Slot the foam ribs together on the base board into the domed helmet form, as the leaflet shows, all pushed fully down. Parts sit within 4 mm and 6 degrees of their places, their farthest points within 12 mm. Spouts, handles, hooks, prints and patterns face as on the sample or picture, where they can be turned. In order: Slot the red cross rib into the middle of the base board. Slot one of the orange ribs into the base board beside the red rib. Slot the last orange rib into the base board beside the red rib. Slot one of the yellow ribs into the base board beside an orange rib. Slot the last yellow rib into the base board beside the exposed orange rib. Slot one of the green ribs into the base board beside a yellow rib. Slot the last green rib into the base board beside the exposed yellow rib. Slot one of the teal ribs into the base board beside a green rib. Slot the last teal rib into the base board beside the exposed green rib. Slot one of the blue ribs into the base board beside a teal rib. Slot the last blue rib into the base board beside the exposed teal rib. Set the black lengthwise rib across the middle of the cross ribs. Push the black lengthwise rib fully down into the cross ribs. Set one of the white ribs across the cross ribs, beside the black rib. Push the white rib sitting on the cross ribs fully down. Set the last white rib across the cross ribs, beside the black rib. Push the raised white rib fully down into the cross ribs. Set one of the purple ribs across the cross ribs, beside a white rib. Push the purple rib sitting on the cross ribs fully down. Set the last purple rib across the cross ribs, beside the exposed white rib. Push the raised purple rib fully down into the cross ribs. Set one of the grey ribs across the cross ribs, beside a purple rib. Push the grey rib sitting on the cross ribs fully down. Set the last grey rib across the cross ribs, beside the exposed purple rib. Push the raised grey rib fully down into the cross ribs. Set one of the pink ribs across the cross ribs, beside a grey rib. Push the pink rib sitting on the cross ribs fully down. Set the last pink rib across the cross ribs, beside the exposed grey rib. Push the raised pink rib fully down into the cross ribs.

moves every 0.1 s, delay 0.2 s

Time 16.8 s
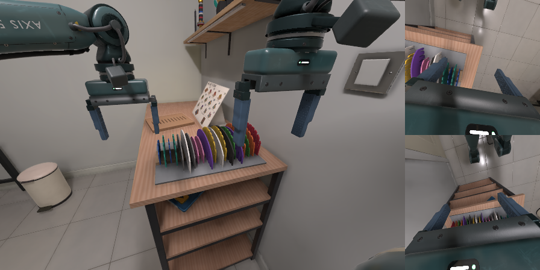C527 R530530302500600500404500473110e599492277 L457541329499600501404500473110e413499269 E484527

hold
R500499500 L500499500
R500495500e500495500 L500495500e500495500
R500489500e500489500 L500489500e500489500
R500484500e500483500 L500484500e500483500
R500480500e500480500 L500480500e500480500
R500476500e499478500 L500476500e501478500
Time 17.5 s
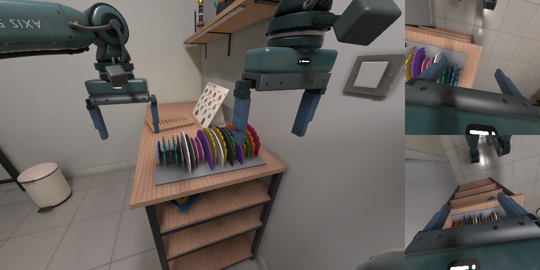C527 R530530302500600500404499473110e599491277 L457540329499600501404500473110e413498269 E484527

R500473500e499477499 L500473500e502478500
R500476500e499478499 L500476500e501479500
R500479500e500479500 L500479500e500479500
R500480500e500479500 L500480500e500479500
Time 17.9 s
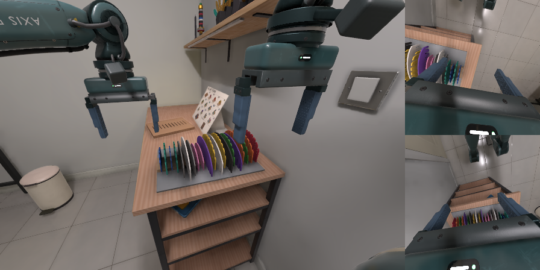C527 R530528302499600500404499473110e598490277 L457539329499600501404500473110e414498269 E484527

R500479500e500479500 L500479500e500479500
R500480500e500479500 L500480500e500479500
R500480500e500479500 L500479500e500479500
R500480500e500480500 L500480500e500479500
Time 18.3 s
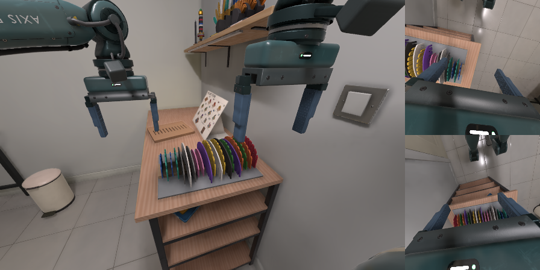C527 R530528302500600500404499473110e598490277 L457539329499600501404500473110e414498269 E484527

R500481500e501481501 L500481500e500480500
R500480500e500480500 L500480500e500480500
R500479500e500479500 L500479500e500480500
R500480500e500479500 L500480500e500480500
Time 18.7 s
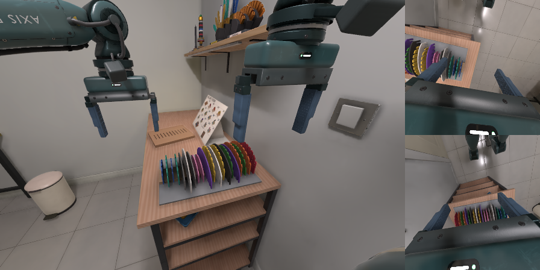C527 R530529302500600500404499473110e598490277 L457539329499600501404499473110e414498269 E484526

R500481500e500480500 L500481500e500480500
R500481500e500480500 L500481500e500480500
R500479500e500480500 L500479500e500480500
R500479500e500480500 L500479500e500480500
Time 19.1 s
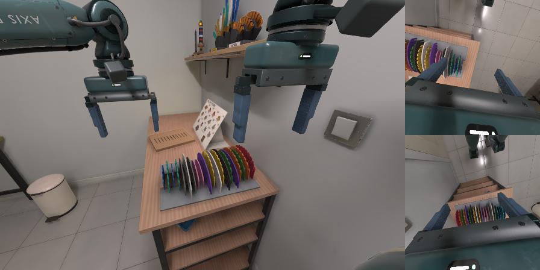C527 R530529302500600500404499473110e598490277 L457539329499600501404499473110e414498268 E484527

R500481500e500480500 L500481500e500480500
R500481500e500480500 L500481500e500480500
R500481500e501480500 L500481500e499480500
R500484500e502481501 L500484500e498480501
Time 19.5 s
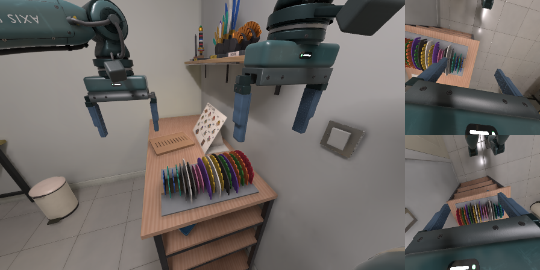C527 R530529302500600499404499473110e598490277 L457539329499600501404499473110e414498268 E484526

R500490500e502486501 L500491500e498486501
L500496500
hold
L500499500
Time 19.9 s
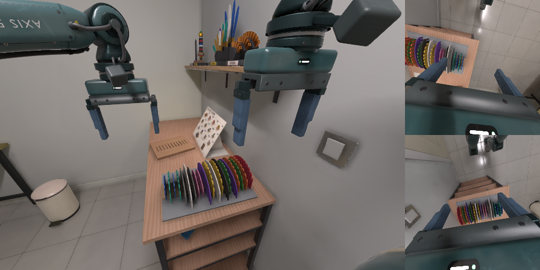C527 R530531302500600500404500473110e599492277 L457541329499600501404499473110e413499269 E484526

hold
hold
hold
B500501500
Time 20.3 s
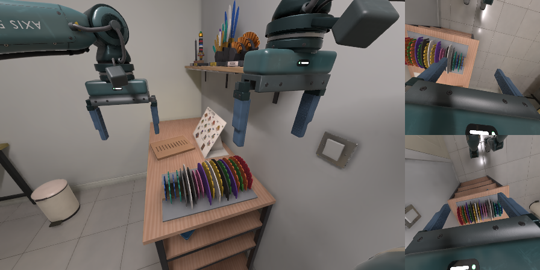C527 R530530302500600500404499473110e599492277 L457541329499600501404500473110e413499269 E484527

B501503499
B502506499
B504509498
B505511498
B505514497
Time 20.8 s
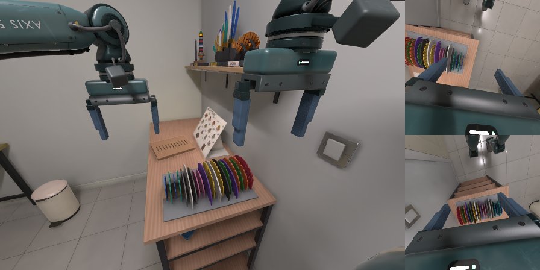C527 R530530302500600500404499473110e599492277 L457541329499600501404499473110e414499268 E484526

B506516497
B507518496
B508521496
B509523495
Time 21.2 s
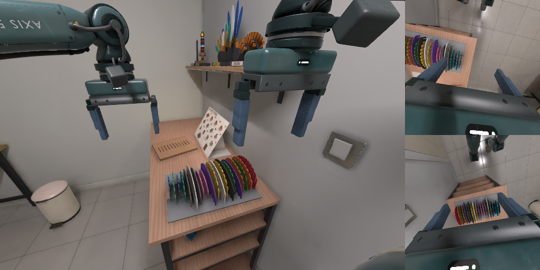C527 R530530302500600500404499473110e600492278 L457541329499600501404499473110e414499268 E484526

B510526495
B510528495
B511530494
B512530493
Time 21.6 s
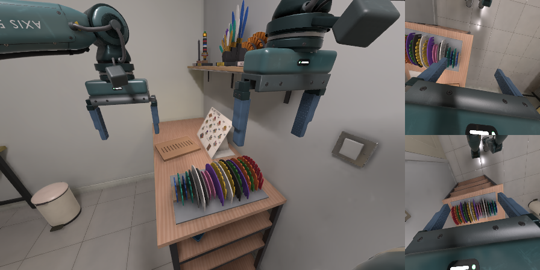C527 R530530302500600500404499473110e600492277 L457541329499600501404499473110e415499268 E484527

B513532493
B513534493
B514536493
B514537493
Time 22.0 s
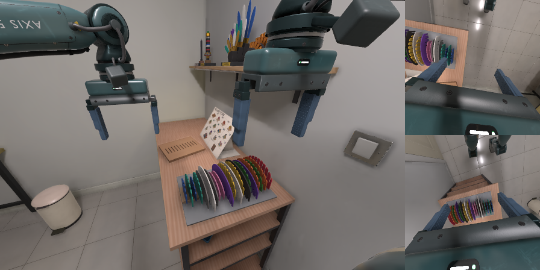C527 R530530302500600500404499473110e601492277 L457541329499600501404499473110e415499268 E484527

B514538493
B515539492
B516540492
B516540492
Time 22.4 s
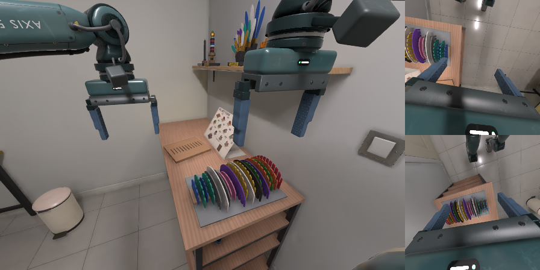C527 R530530302500600500404499473110e601492278 L457541329499600501404499473110e415499268 E484526

B516541492
B515541491
B515540492
B516540492
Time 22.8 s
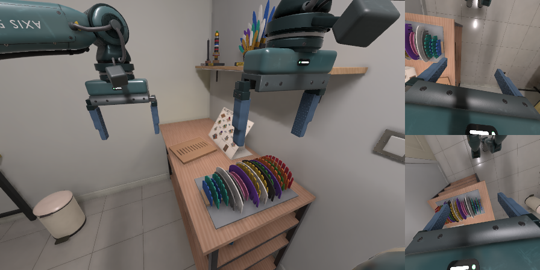C527 R530530302500600500404499473110e599492277 L457541329499600501404500473110e413499269 E484527

B516540492
B515539492
B515539492
B514538492
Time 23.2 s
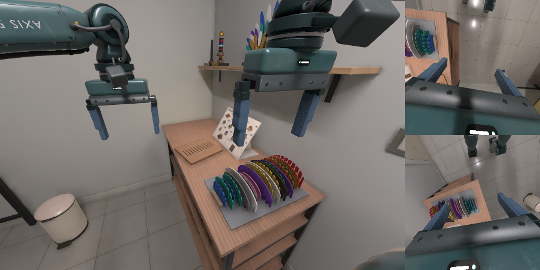C527 R530530302500600499404499473110e599492277 L457541329499600501404499473110e413499268 E484527

B514538492
B514536493
B514535493
B513533493
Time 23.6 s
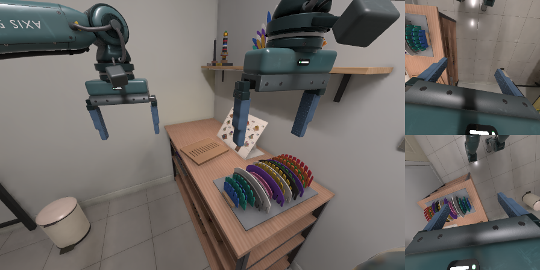C527 R530530302500600500404500473110e599492277 L457541329499600501404500473110e413499269 E484526

B512531494
B511529494
B511528494
B510526495
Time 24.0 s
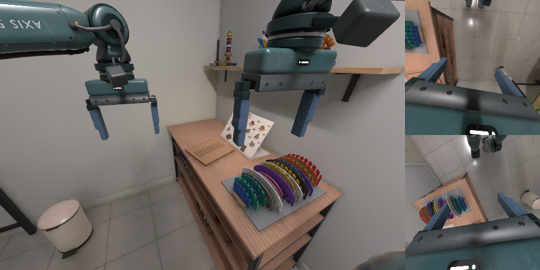C527 R530530302500600500404500473110e599492277 L457541329499600501404500473110e413499269 E484527

B509524496
B508522496
B507519496
B506516496
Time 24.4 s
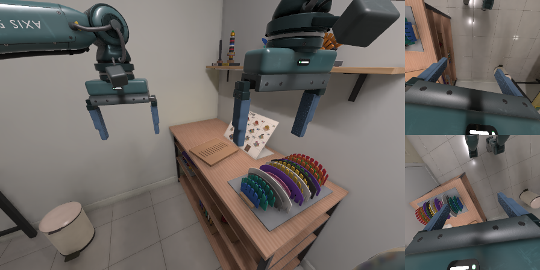C527 R530530302500600500404500473110e599492277 L457541329499600501404500473110e413499269 E484527

B506514497
B505512498
B503509498
B502506498
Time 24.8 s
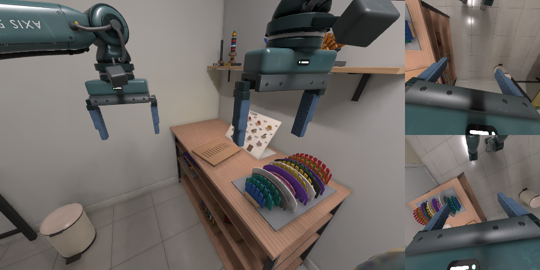C527 R530530302500600500404499473110e599492277 L457541329499600501404500473110e413499269 E484526

B501504499
B502502500
B506501499
B514501497
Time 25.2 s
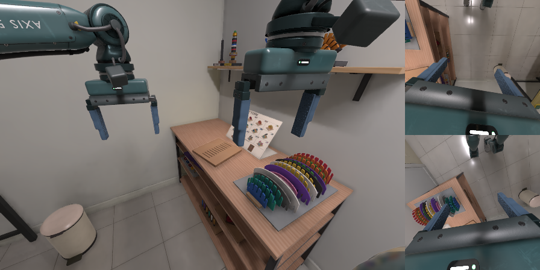C527 R530530302500600500404500473110e599492277 L457541329499600501404500473110e413499269 E484526

B523503495
B532504493
B540506490
B547506489
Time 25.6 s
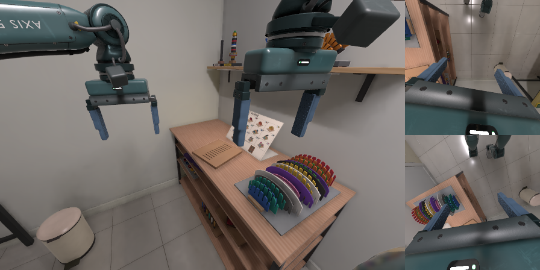C527 R530530302499600500404499473110e599492278 L457541329499600501404499473110e413499269 E484526

B553507488
B559507487
B564508485
B568508484
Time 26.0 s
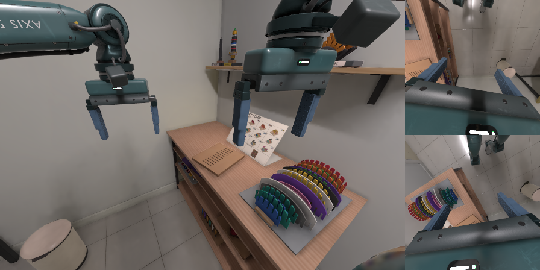C527 R530530302500600500404499473110e600492275 L457541329499600501404499473110e414499265 E484526

B570508484
B571509484
B570509484
B569508484
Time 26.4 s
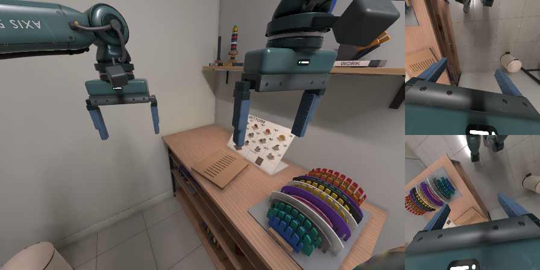C527 R530530302500600500404499473110e599492277 L457541329499600501404499473110e413499268 E484527

B567508484
B563508485
B559507486
B554506488
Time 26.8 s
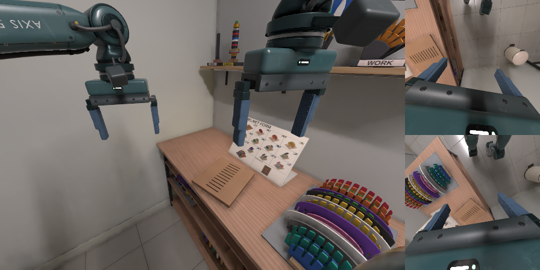C527 R530530302500600499404499473110e599492277 L457541329499600500404499473110e413499268 E484527

B547506489
B540505491
B532504492
B524503494
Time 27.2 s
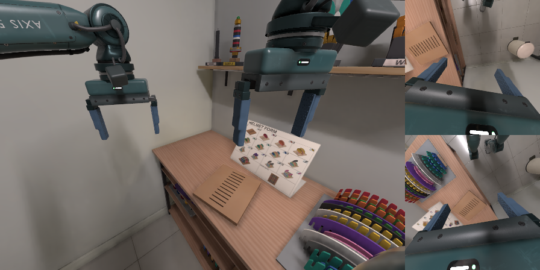C527 R530530302500600499404499473110e599492277 L457541329499600500404499473110e413499268 E484527

B516503496
hold
hold
hold
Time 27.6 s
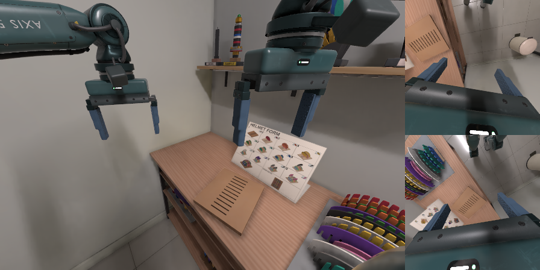C527 R530530302500600499404499473110e599492277 L457541329499600500404499473110e413499268 E484527

hold
hold
hold
hold
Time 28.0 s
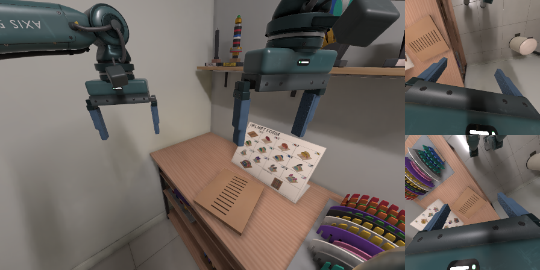C527 R530530302500600499404499473110e599492277 L457541329499600501404499473110e413499268 E484527

hold
hold
hold
E493503
E470514
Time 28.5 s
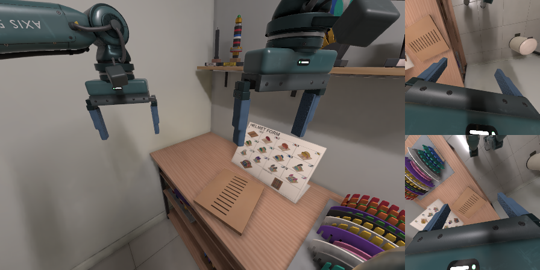C527 R530530302500600500404499473110e599492277 L457541329499600501404499473110e413499269 E484527

E439529
E412543
E401548
E413542
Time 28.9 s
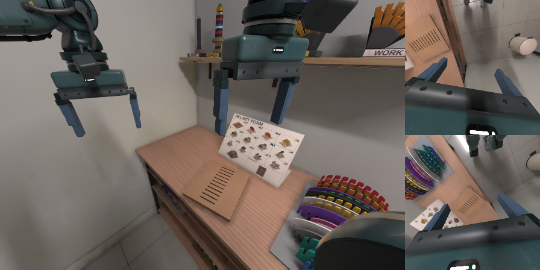C532 R515528307500600499411499454110e587489296 L437538319499600500411500454110e407497251 E473532

E443527
hold
hold
hold
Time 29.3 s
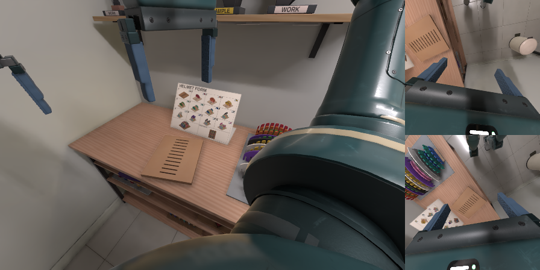C540 R490525308500600499429499430110e562486320 L413535297499600500429500430110e404494223 E456540

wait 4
R500500501500501500500
R502500503501502500500
R504500506502505500500
R506500508503508499500e506497493
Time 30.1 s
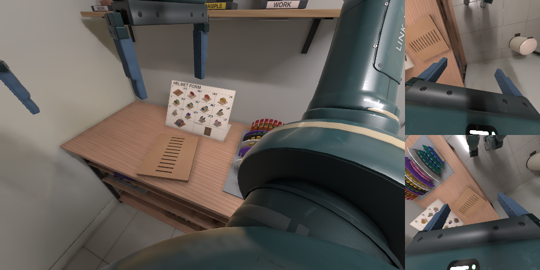C541 R489525308500600500429500430110e561486320 L412535296499600500429500429110e404494222 E455541

R508500511504510499500e508495490
R510499514506512499500e510496490
R513499518507515499500e512497489
R516499520507518500500e514497486
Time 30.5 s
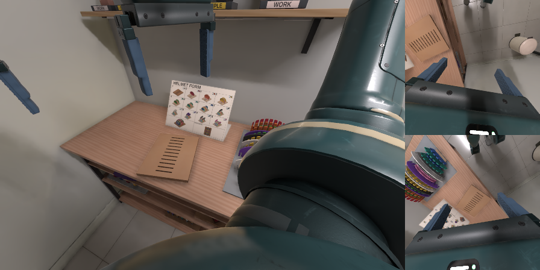C541 R493525313501600506419505441110e565485317 L412535296499600500429500429110e404494222 E455541

R520498522508521500500e516497484
R524497523508523500500e518497483
R528497524508524500500e519499481
R532497524509526501500e521501480
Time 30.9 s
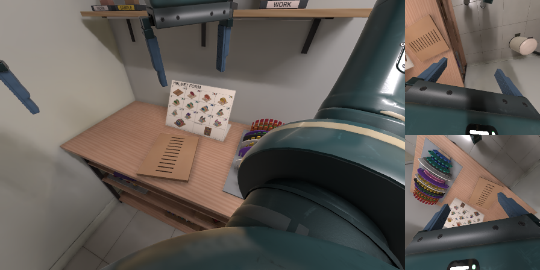C541 R500524321504599514407509464110e571484311 L412535296499600500429500429110e404494222 E455541

R536497524509528502500e523502479
R540497524509529503500e524504478
R543499522508530503500e524507477
R547501520508531504500e525510476
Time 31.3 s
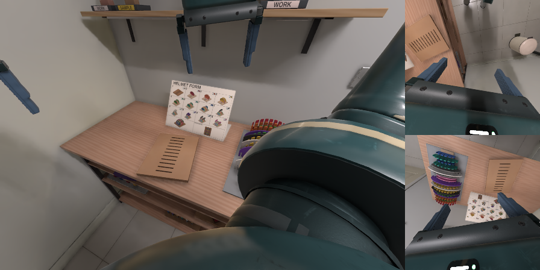C541 R514523331509597523400509504110e581485302 L412535296499600500429500429110e404494222 E455541

R550503517507532505500e526512475
R552505514506532506500e526515476
R553509511505533506500e525518477
R552513508504532506500
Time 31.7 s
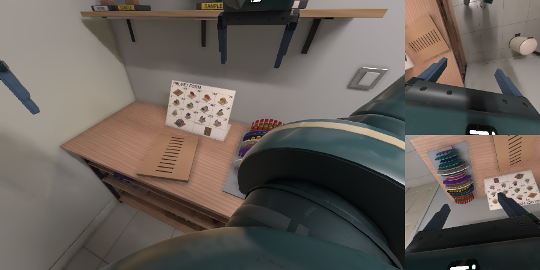C541 R534524339515595528413499548110e593491292 L412535296499600500429500429110e404494222 E455541

R551518505503531507500
R548521502503530507500e522526479
R545525500502529507500e520528482
R541528498500528507500e518529484
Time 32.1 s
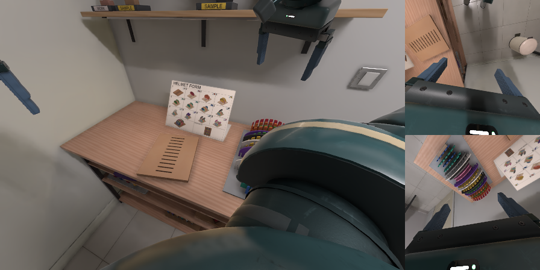C541 R555531343517595525444488582110e603501283 L412535296499600500429500429110e404494222 E455541

R536531496499526507500e516530486
R531534494498524507500e515532487
R526534493497522507500e513531489
R521535493497521507500e511532491
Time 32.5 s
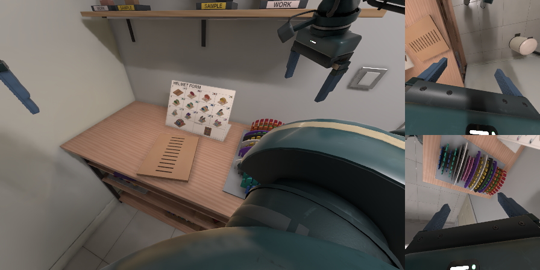C541 R571543342515597518482485597110e610514276 L412535296499600500429500429110e404494222 E455541

R515534493497518506500e508530494
R511534493496516505500e507529494
R508532494496514505500e505526496
R504529495497512505500e504525496
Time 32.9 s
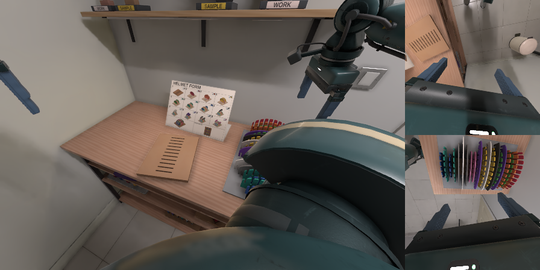C541 R579558339509599510512489599110e614527273 L412535296499600500429500429110e404494222 E455541

R502525495497511504500e503524498
R500522495497509503500e502521499
R499519497497507503500e501515500
R498516497498506503500e500512500
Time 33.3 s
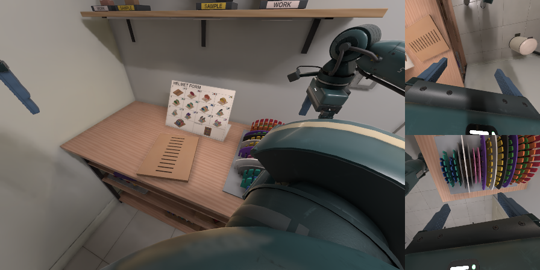C541 R581570337504600504530495595110e615537272 L412535296499600500429500429110e404494222 E455541

R498512498498504502500e500509501
R499508498499503501500e500506501
R499504499e500505500
hold
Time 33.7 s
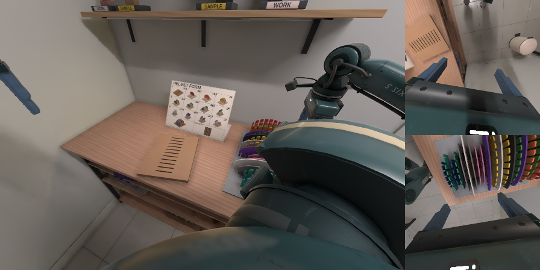C541 R580576336500600500538500593110e615542272 L412535296499600500429499429110e404494222 E455541

R500500500
hold
hold
R502502506500500500460e500492502 L499500493
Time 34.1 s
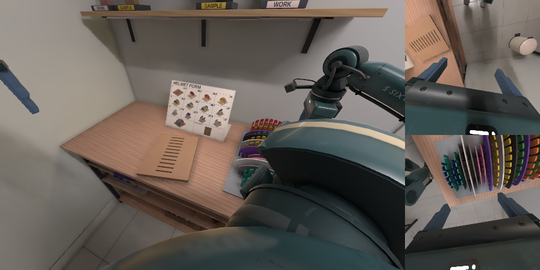C541 R580576336500600500539500592110e615542272 L412535296499600500429500429110e404494222 E455541

R504504514500500500460e500484505 L498500485
R507508527501500499460 L496500472
R509512538502500499460 L494500462
R511515546502500499460 L493499456
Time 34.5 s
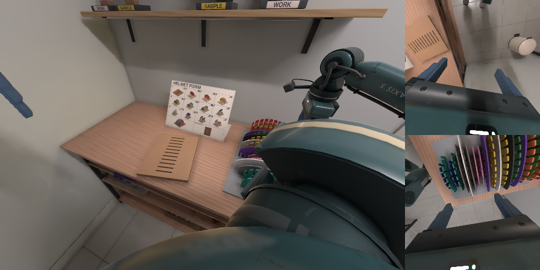C541 R582579344501600501539499592083e615538275 L411535287499600500429500429110e401493216 E455541

R512516548502500499460 L493499454e488501455
R513516550502500499460 L493500452e490502454
R513516551503500499460e491504537 L494500452e492506454
R513517550503500498461e489505537 L493500453e493510456
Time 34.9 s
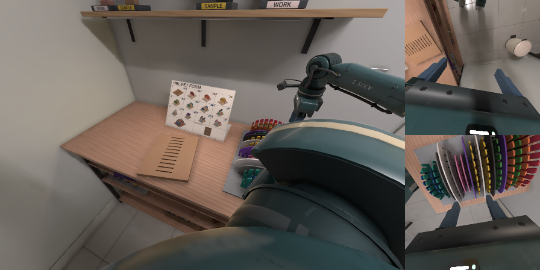C541 R586585362501600502539497592051e613537290 L408535270499600501429500429110e395494196 E455541

R512516550e486505538 L493500454e495513457
R512515550502500499500 L493500454e496514457
R512516550503500499500 L493500453e498517457
R513516550503500498500 L493500452
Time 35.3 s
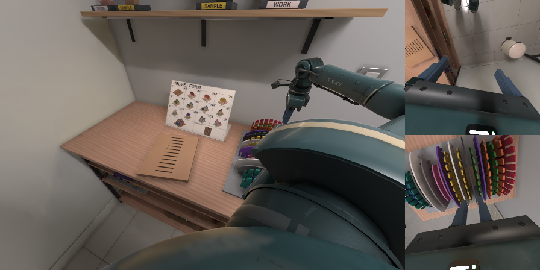C541 R591592383502600505539495592015e607539307 L405535250499600501429500429110e393499177 E455541

R513516549503500498500 L493500453
R512515547 L492500454
R510514543502500499500 L493500455
R507514531 L494499460500500501500e506522470
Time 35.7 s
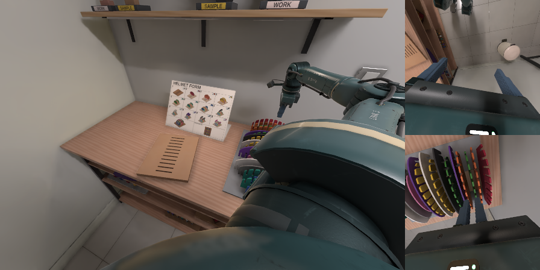C541 R596599404503600508539492592012e595541324 L402535230500600500429500429110e393509160 E455541

R505515519 L495499465e511514472
R504512510501500499500 L496500474499500500500e513505477
R502509505 L497500482e512501483
R500505502 L498500490e508499491
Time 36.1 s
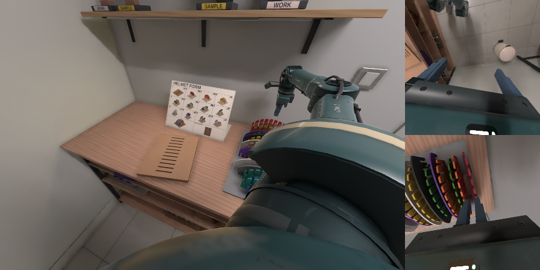C541 R598605413504600509539490592012e583544334 L400535215499600501429500429110e397516148 E455541

hold
hold
R500500500
R501505501
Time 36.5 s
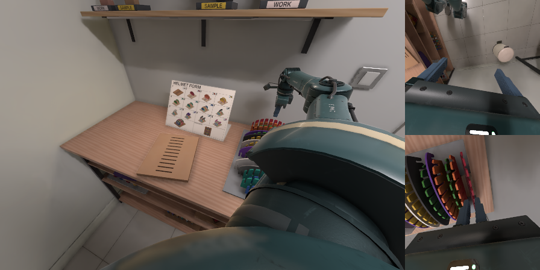C541 R598606414504599509539490592012e583544335 L400535212499600500429500429110e399516145 E455541

R502509502
R502512503500500501500
R502513502
R501514501
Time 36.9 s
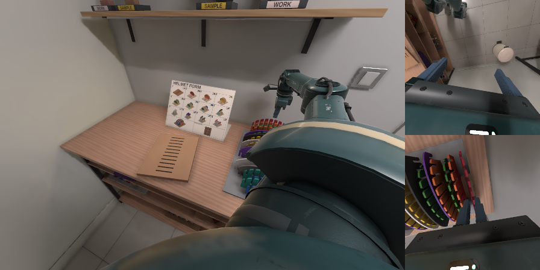C541 R599609414504600509539490592012e580546336 L400535212499600500429500429110e399516146 E455541

R500513501500499500500
R499513499
R498514497
R499511497
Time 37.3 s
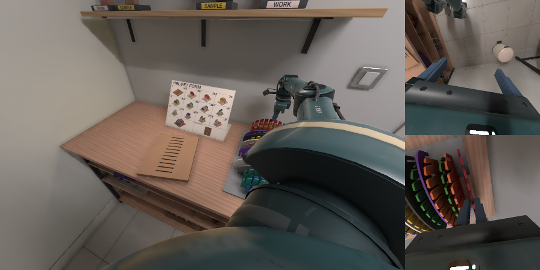C541 R599615415503600509538491592012e578548338 L400535212499600500429500429110e399516146 E455541

R499506498
R500503499
R500502499
R499501498
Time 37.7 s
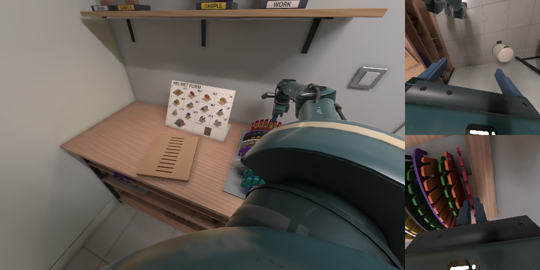C541 R598619414503600509539491592012e579549337 L400535212499600500429500429110e399516146 E455541

R498500496
R499500496
R499500498
hold
